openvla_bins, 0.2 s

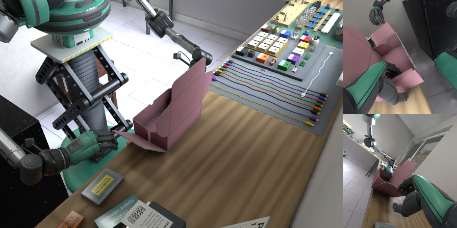R -201 103 868, 47 30 83, 59 -81 -4, 32, tips 15 23 124, 21 70 126, 3 70 125, -12 71 122, -28 73 109. L 35 -27 1168, -9 73 68, 52 -55 66, 49, tips 15 -15 124, 21 -79 126, 4 -77 124, -13 -79 121, -28 -82 110. Base. Camera 1535, 2 -74 -67

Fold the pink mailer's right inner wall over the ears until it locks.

129 129 128 129 129 128 85 128 128 128 128 129 128 128 129 128 128 129 128 128 129 128 128 128 128 128 128 128 152 128 128 128 128 128 128 128 128 128 128 128 128 128 128 128 128 128 128
